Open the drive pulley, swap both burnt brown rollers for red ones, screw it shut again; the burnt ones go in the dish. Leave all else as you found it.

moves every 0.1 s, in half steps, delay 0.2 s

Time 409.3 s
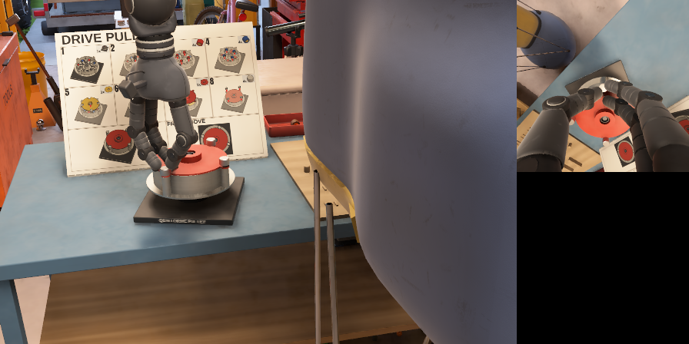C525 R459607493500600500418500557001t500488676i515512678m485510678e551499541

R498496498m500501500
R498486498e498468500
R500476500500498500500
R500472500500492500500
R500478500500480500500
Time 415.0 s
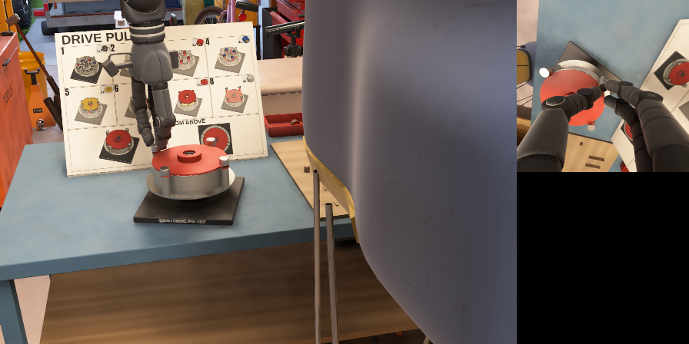C525 R452607517500600500454500589002t500487677i515512678m485511678e531442515

R501502494500556500500t500505497i500496498m500499498e534566554
R504502493500578500500t500506498i500494498m500498499
R502500490500590500500
R500502488502598498500m500498500
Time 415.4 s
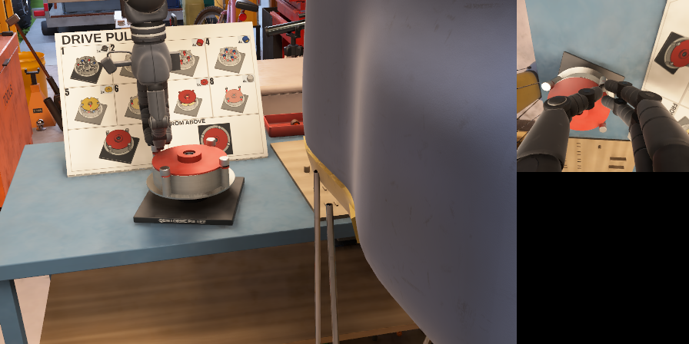C525 R452607517500600500477500597000t500488676i515511678m485508677e537450524

R500502490502602498500m500498499
R500502490500604498500t500504498i500494498m500498499
R498504489500604500500t500504498m500497499
R498504489500606500500t500505498i500493497m500497499
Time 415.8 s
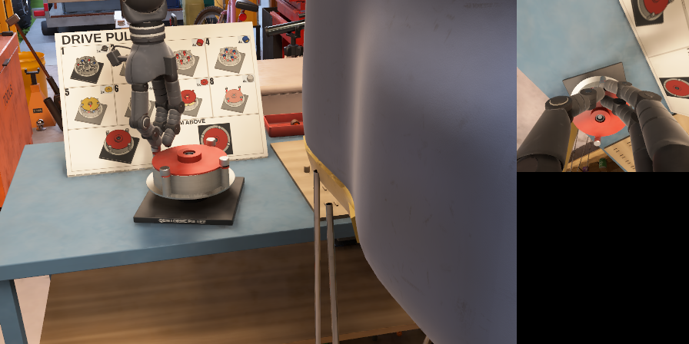C525 R452606516500600500545500590000t500492676i515511678m485506677e542459531

R496504491500606500500i500492497
R496504491500602498500t500506497m500496498
R496504491500594498500e502544509
R495504493500588500500t500508496i500491496m500496498e496524501
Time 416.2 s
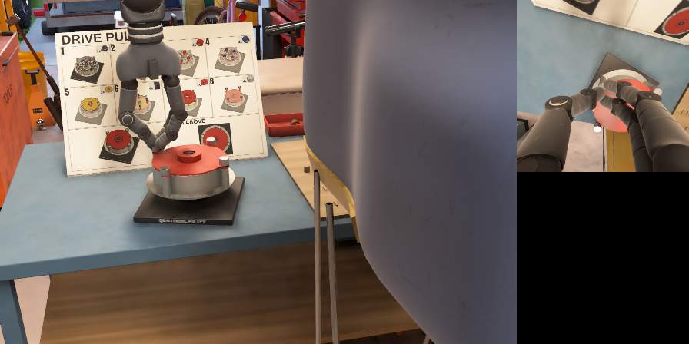C525 R451606515499600500597501525000t500492675i515511678m485505677e546471536

R493504494500590500500
R493504494500598500500t500510496i500490496m500495498
R493504496500602500500
R494504499500604500500
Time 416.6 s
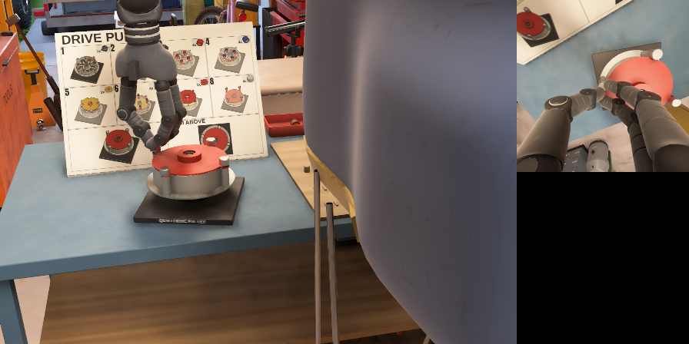C525 R450606515500600501591500459000t500492675i515510678m485505676e546476537

R494504499500606500500e503544505
R496504499500606500500
R496504499500604500500
R498504502500604500500
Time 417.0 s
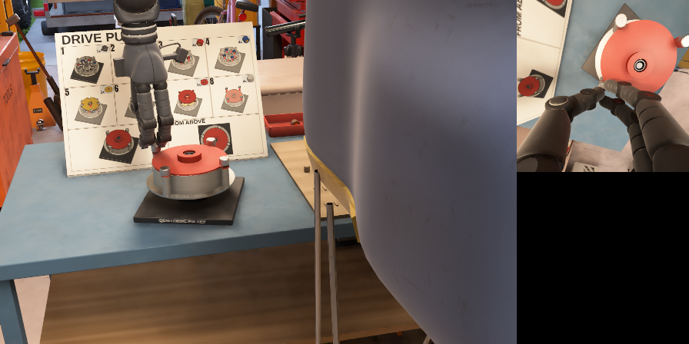C525 R449606516500600501538501407000t500492675i515510678m485504676e547486539

R500504502500606500500
R502504502500606500500
R502504500500604500500
R504504501502602500500e510536502
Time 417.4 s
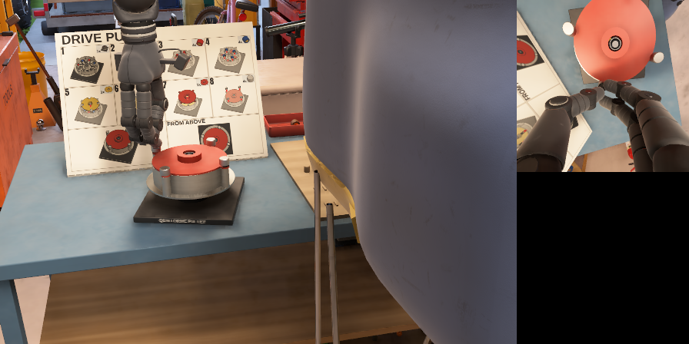C525 R449606517500600500463501407000t500492676i515510678m485504676e549494540

R504504499502598500500
R504504499500594500500e509528504
R505504497500590500500e507512504
R505504497500588500500e504500503
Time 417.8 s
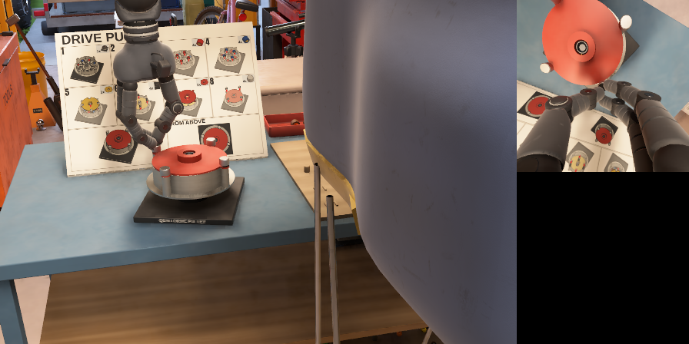C525 R449606518500600501415501448000t500492676i515510678m485504676e551501541

R505504495500588500500
R505504495502590500500e504510501
R505504495502590500500e502508500
R506504493500584500500
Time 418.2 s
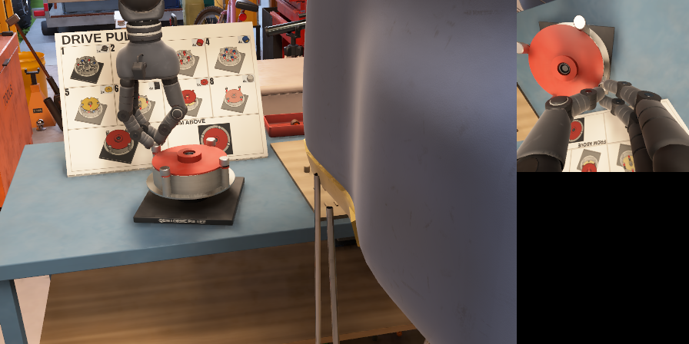C525 R450606519500600500401500510000t500492676i515510678m485504676e553503542

R503504495500552500500
R501504496500520500500
hold
hold
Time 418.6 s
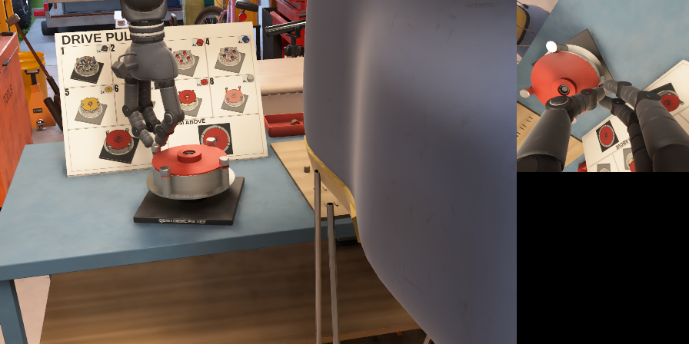C525 R452606518500600500421500562000t500492675i515511678m485504676e554505542

R499502496500496500500t500510495e494488499
R499500496500492500500t500506497i500492497m500498499e492472498
R498500498500474500500t500499500i500498499m500504501e492470500
R496500497500452500500t500494501i500502500m500508502
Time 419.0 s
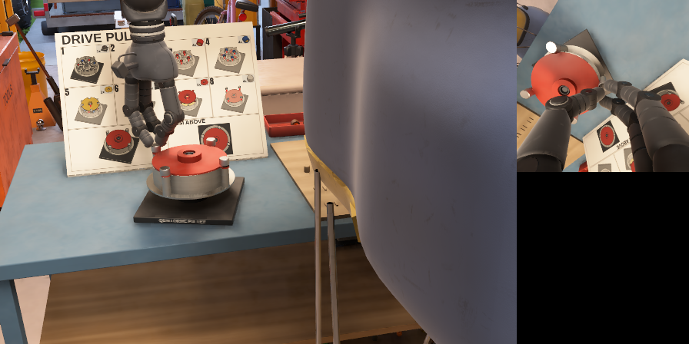C525 R452606518500600500421500561000t500492675i515511678m485504676e554504542

R495498497500428500500t500493501m500508502
R492498498500410498500t500493502i500502500
R492498498500402498500t500495501
R493498496498400500500t500498501m500501500
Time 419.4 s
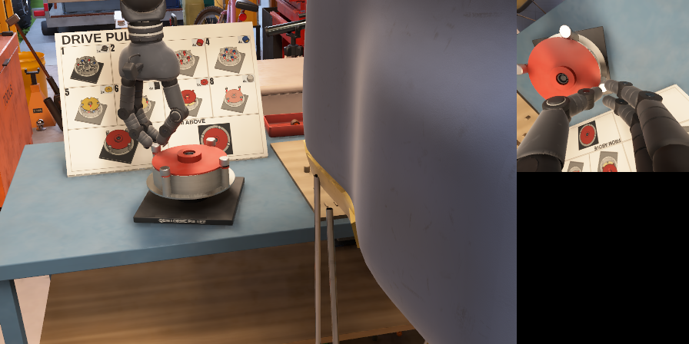C525 R451606518500600500403500525003t500487676i515512678m485511678e553498542

R493496494498398500500t500501500
R495496495500398500500e487460493
R495496493500398500500
R496498491498398500500
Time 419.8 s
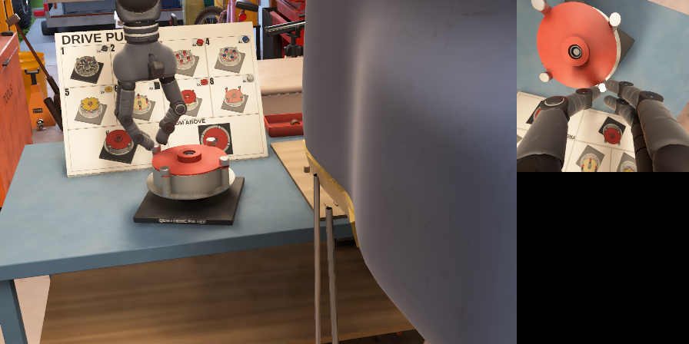C525 R449606518500600500412500452006t500484677i515513678m485513678e550492540

R496500491498398500500e486462489
R498498491500396502500
R500498490500394502500
R502496490498394500500
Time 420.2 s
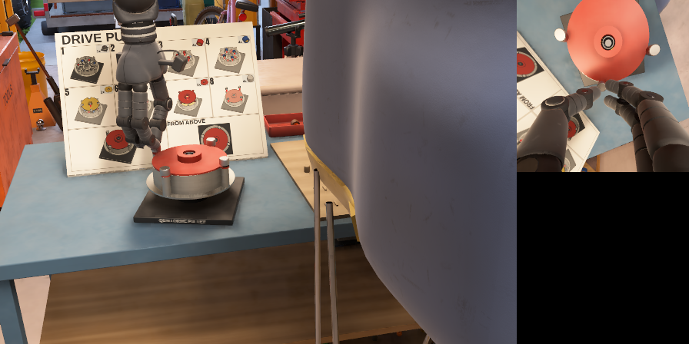C525 R448606517500600500469501405005t500485677i515513678m485513678e546482538

R502498490498394500500e481454482
R504498493500394500500
R506496493500394500500
R506496493498394500500
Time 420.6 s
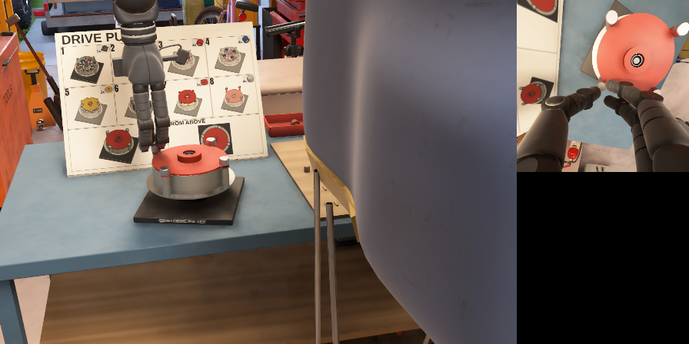C525 R449606515500600500545500411005t500485677i515513678m485513678e544473535

R507496495498394500500e486454479
R509498498500392500500
R509498498500392500500
R508496500498394500500e485454474
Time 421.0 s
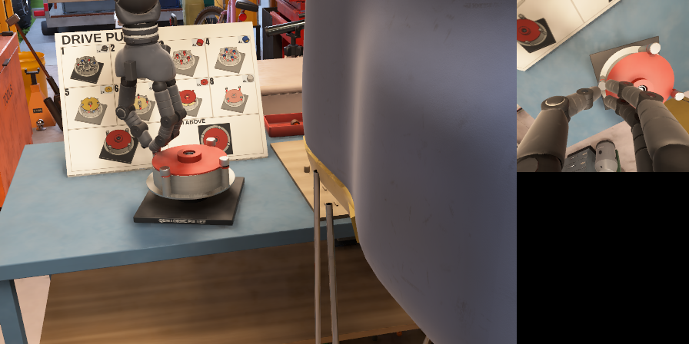C525 R450606514500600500595500469005t500485677i515513678m485513678e540462531

R506496501498394500500e482452470
R506498501498394500500
R506498501498394500500
R505496503498394500500
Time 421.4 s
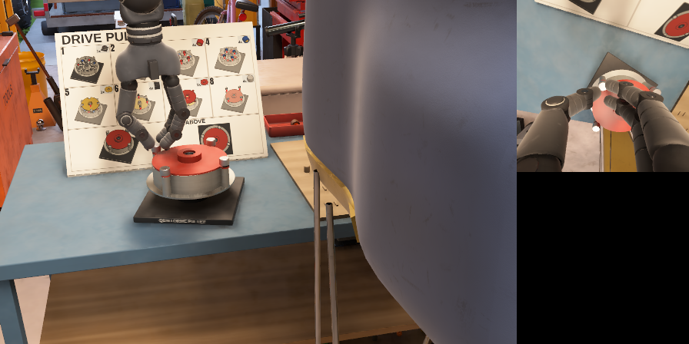C525 R451606514500600501593499537005t500485677i515513678m485513678e536451524

R503496507500392500500e474460458
R501498506500390502500
R501498504498390500500
R501498506498396500500
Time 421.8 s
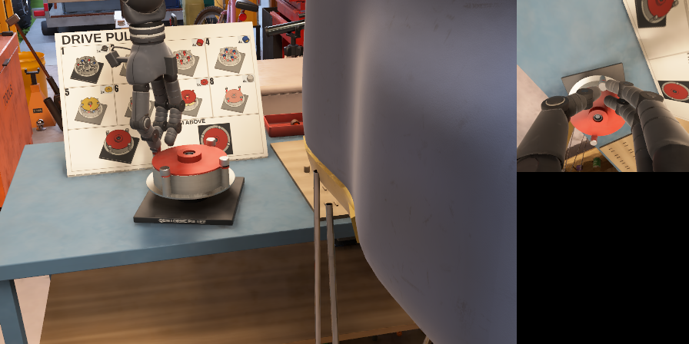C525 R452607516500600501530499595005t500485677i515513678m485513678e531442516

R499500506500404500500
R500500502500434500500e484494480
R500498500500472500500
hold
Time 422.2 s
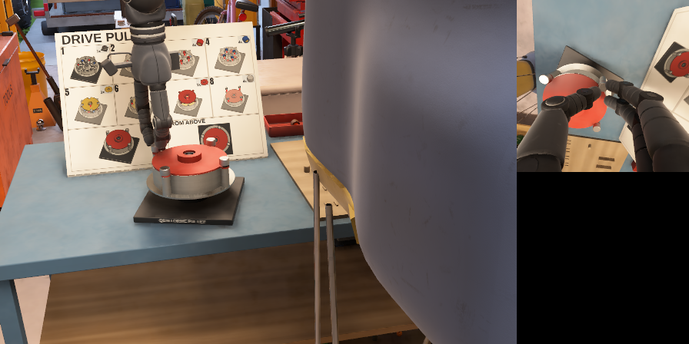C525 R452607517500600500464500593005t500485677i515513678m485513678e524435506

hold
hold
hold
R500498498500502500500i500495500m500495500e506510511
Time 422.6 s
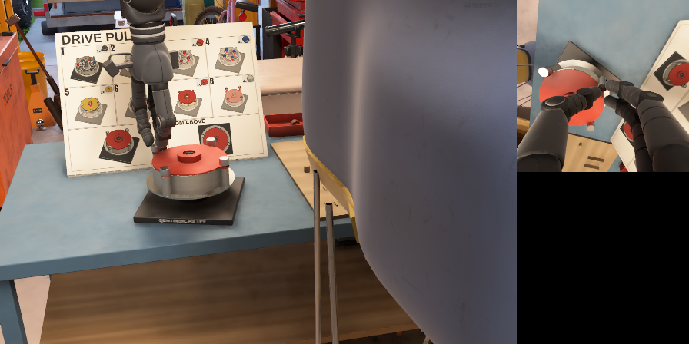C525 R452607517500600500453500588005t500485677i515513678m485513678e524435505

R500498498500506500500e512518523
R501498496500518500500i500498500m500495500e521526537
R503500495500534500500t500504499i500498499m500499499e534540556
R504500493500560500500t500506498i500496498m500499499e538552563
R504498493500584500500t500506498i500495498m500498499
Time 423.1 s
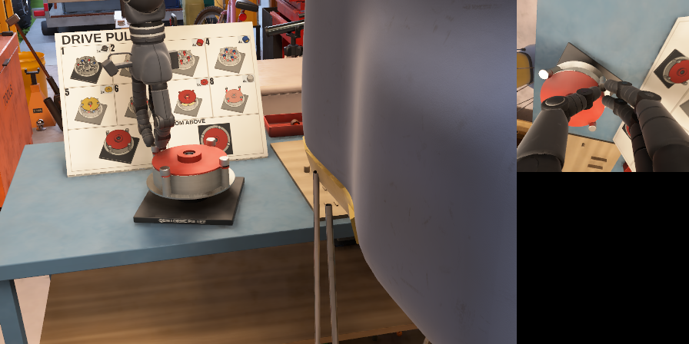C525 R452607517500600500459500591002t500485677i515511679m485508678e527437509

R504500493502598500500
R502500490502604500500
R500500488500606498500i500495498m500499499
R498502487500608498500t500504498m500499499
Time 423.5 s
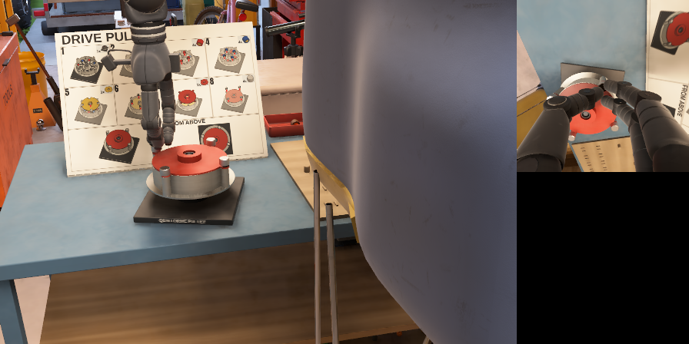C525 R452607516500600500513500599000t500490675i515510678m485507677e535446521

R498502489502610500500i500494498m500498499
R496502489502610500500t500504498i500494498
R496502491500608500500t500505498i500493497m500497499e513556525
R494502491500608500500t500506498i500493497e508554520
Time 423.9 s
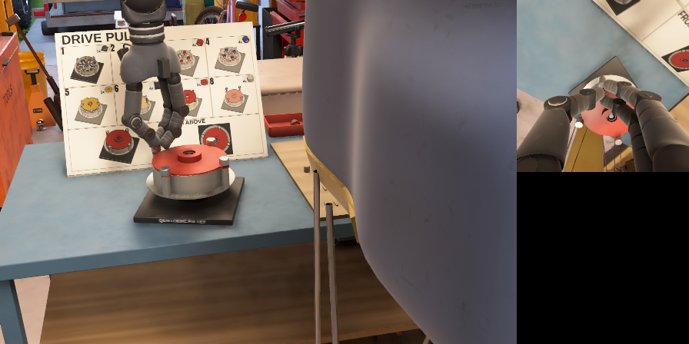C525 R452606515500600501580500561000t500491675i515510678m485506676e540457529

R493502493500610500500t500507497i500492497m500497499e507556518
R493502494500610500500t500508497m500497499
R493502496500608500500t500508496i500491496m500496498
R492502498500604500500t500509496m500496498
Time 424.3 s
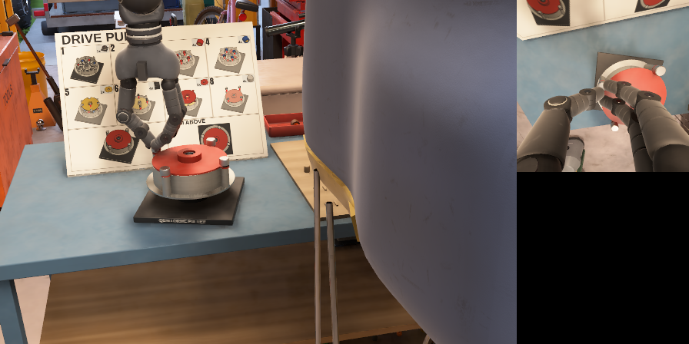C525 R451606515500600501599501485000t500491675i515510678m485505676e543467534

R494502499500594500500t500510496i500490496m500495498e503534507
R496502499500588500500
R496502499500592500500m500496498e505536507
R498502502500598500500t500510495
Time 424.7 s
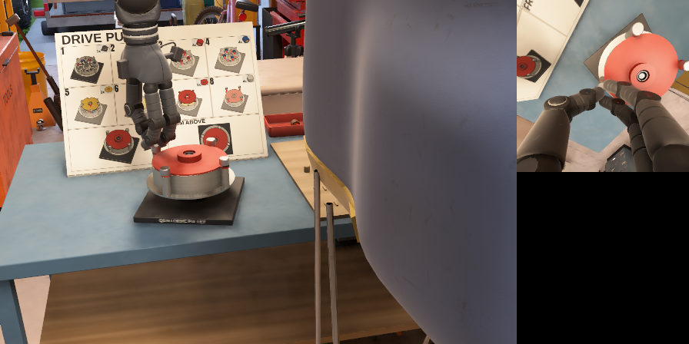C525 R449606515500600501562501422000t500491675i515510678m485504676e545476537

R497502504500602500500
R499502504500604500500
R502502502500606500500e511544508
R504502503500604500500
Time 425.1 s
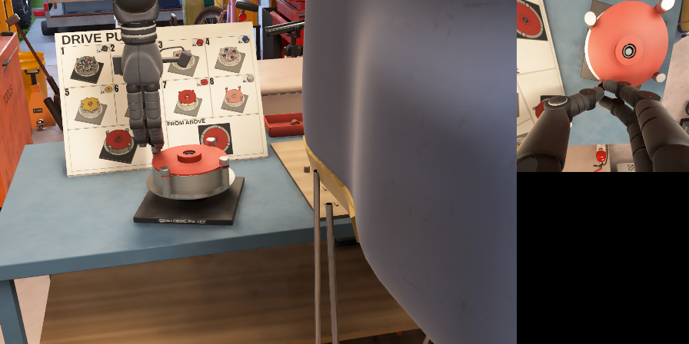C525 R449606516500600500497500400000t500491675i515510678m485503676e547484539

R504502501502604500500
R506502501502604500500
R506502499500602500500e505538505
R506502499500600500500
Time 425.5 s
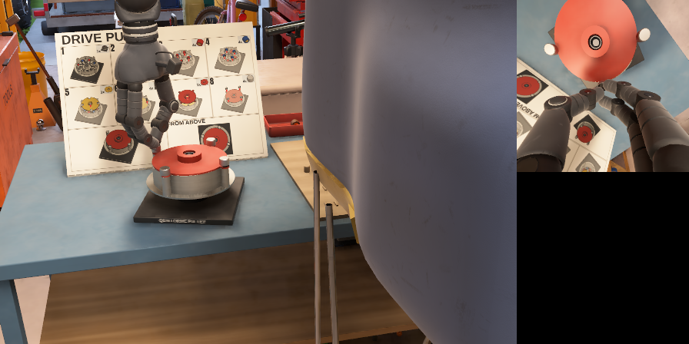C525 R449606518500600500429500430000t500491675i515510678m485503676e550493540

R507502497500600498500
R507502495500598498500
R507502495502594498500e506528499
R507502493502592500500e500494502
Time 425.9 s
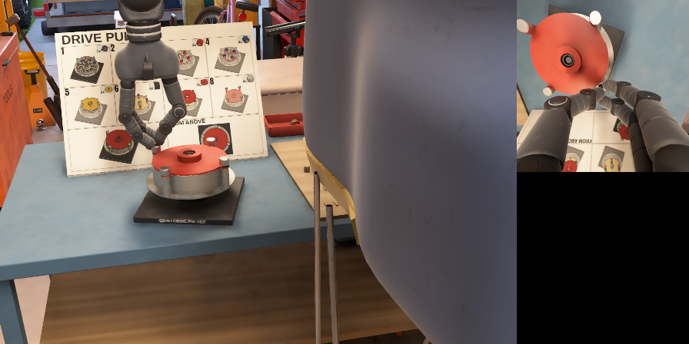C525 R450606519500600500401500487000t500491675i515510678m485503676e552500542

R505502495502576500500e498484502
R505502495500542500500
hold
hold
